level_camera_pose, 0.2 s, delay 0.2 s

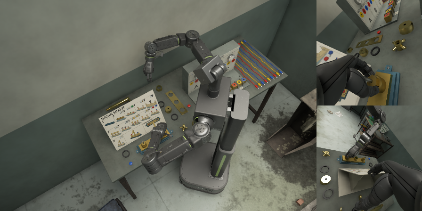R -155 1351 1068, 0 100 0, -24 0 -97, 70, tips 12 -2 105, 20 80 105, 5 80 105, -8 34 56, -18 33 49. L -85 1614 772, 0 100 0, -18 0 -98, 25, tips 13 -17 105, 20 -54 106, 5 -56 106, -8 -34 55, -18 -32 50. Base. Camera 1692, -7 85 52, 100 8 0
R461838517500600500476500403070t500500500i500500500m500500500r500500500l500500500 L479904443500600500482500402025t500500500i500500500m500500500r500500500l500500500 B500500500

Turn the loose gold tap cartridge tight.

Rt500499500m500501500 L479904443500600500482500402005t507451474i496523489m499525486r500500497l501500498
